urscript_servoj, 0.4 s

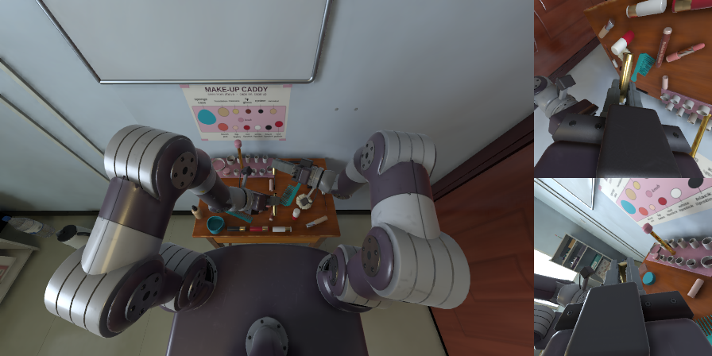R joints 10 -1 72 96 -74 -82 55, 412 -33 1013, 45 89 -7, 64 -38 -66, 15. L joints -18 -10 63 118 125 43 52, 319 -24 923, 31 -68 -66, 50 71 -50, 16. Torso joints 684. Base. Head 0 57. Camera 11 0 1546, 54 0 -84, 0 -100 0
servoj([0.1683, -0.0181, 1.2493, 1.6776, -1.2961, -1.4305, 0.9528]) # right
rq_move(214) # right
servoj([-0.3084, -0.1792, 1.0976, 2.0543, 2.1739, 0.7435, 0.9152]) # left
rq_move(213) # left
set_torso([0.684])
set_base([0.000, 0.000, 0.0000])
set_head([0.0009, 0.9985])

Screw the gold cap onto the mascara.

servoj([0.1751, -0.0090, 1.2537, 1.6723, -1.3152, -1.4331, 0.9331]) # right
rq_move(252) # right
rq_move(252) # left
set_head([0.0026, 0.9973])
